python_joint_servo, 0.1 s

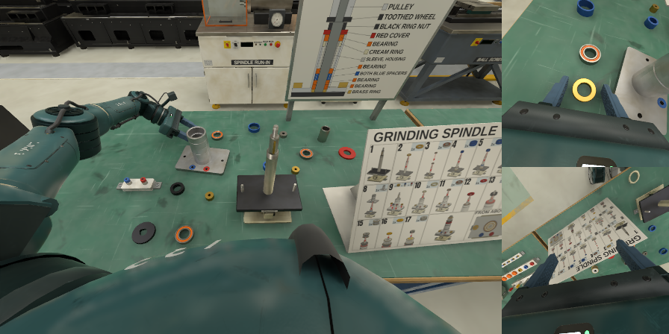R joints -14 135 32 100 -45 93 -150, 386 -306 391, 0 0 -100, 0 100 0, 110. L joints 70 40 -99 25 -26 74 -105, 596 371 18, 25 -70 -67, -94 -34 1, 62. Torso joints 429. Base. Head 15 50. Camera 104 20 503, 62 17 -77, 26 -97 0
right.servo_j([-0.236, 2.353, 0.564, 1.745, -0.789, 1.620, -2.624])
right.gripper.move(0.110)
left.servo_j([1.227, 0.704, -1.720, 0.429, -0.445, 1.284, -1.834])
left.gripper.move(0.062)
torso.move(0.429)
base.move(0.000, 0.000, 0.000)
head.move(0.263, 0.873)

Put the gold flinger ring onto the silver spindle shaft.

left.servo_j([1.224, 0.697, -1.719, 0.415, -0.445, 1.288, -1.837])
